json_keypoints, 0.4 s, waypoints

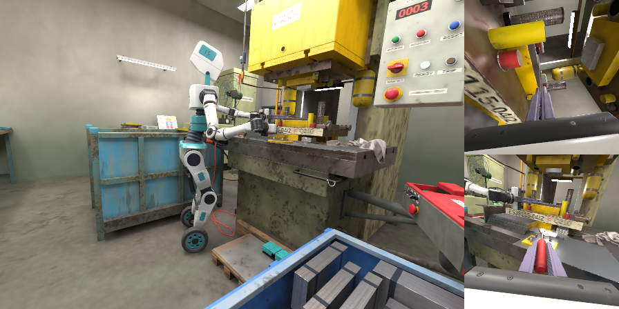R 431 -483 854, 72 68 -14, 69 -73 0, 23. L 707 -116 965, 99 -15 2, -2 -1 100, 2. Base. Camera -150 -1609 890, 27 95 -16, 96 -26 4
{"right": {"points": [344.7, -564.3, 871.1, 416.2, -467.0, 854.4, 446.1, -498.6, 854.5]}, "left": {"points": [588.8, -98.5, 962.7, 707.2, -116.3, 976.3, 707.7, -116.1, 954.3]}, "base": [0.0, 0.0, 0.000]}

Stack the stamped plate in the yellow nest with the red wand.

{"right": {"points": [344.4, -564.2, 871.1, 424.0, -475.2, 855.2, 437.9, -490.0, 855.3]}, "left": {"points": [600.9, -90.5, 955.7, 718.6, -109.9, 972.0, 719.8, -109.4, 952.0]}}
